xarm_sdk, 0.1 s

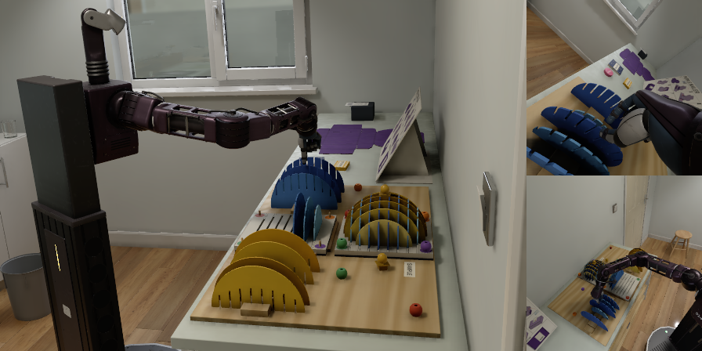R 505 -405 153, 0 0 -100, 84 54 0, 3, tips 18 27 105, 18 51 105, 5 33 54, -8 32 49, -18 32 46. Base. Camera -858 -1655 683, 65 70 -30, 72 -70 -6
arm.set_servo_cartesian([505.4, -405.0, 152.7, -179.9, 0.2, 123.0])
arm.set_gripper_position(30)
arm.move_thumb(18.4, 26.7, 104.9)
arm.move_index(18.0, 50.9, 105.0)
arm.move_middle(4.6, 33.4, 53.6)
arm.move_ring(-8.1, 31.8, 49.3)
arm.move_little(-18.0, 31.9, 46.1)
base.move(0.0, 0.0, 0.0)

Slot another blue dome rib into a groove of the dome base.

arm.set_servo_cartesian([504.6, -405.6, 152.3, -179.9, 0.3, 122.9])
arm.set_gripper_position(29)
arm.move_thumb(18.7, 27.0, 104.8)
arm.move_index(17.7, 51.6, 105.0)
arm.move_middle(4.7, 33.4, 53.5)
arm.move_ring(-8.1, 32.1, 49.1)
arm.move_little(-17.8, 32.0, 46.1)
